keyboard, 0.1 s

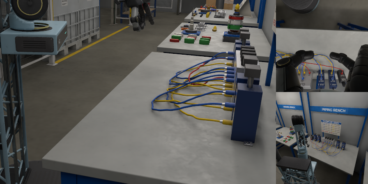R 20 259 1616, 17 98 -3, 26 -1 97, 45, tips 0 -36 158, 30 122 160, 0 33 160, -30 125 157. Base. Camera 1293, 1 33 94, 100 -4 0

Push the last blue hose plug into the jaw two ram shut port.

esc
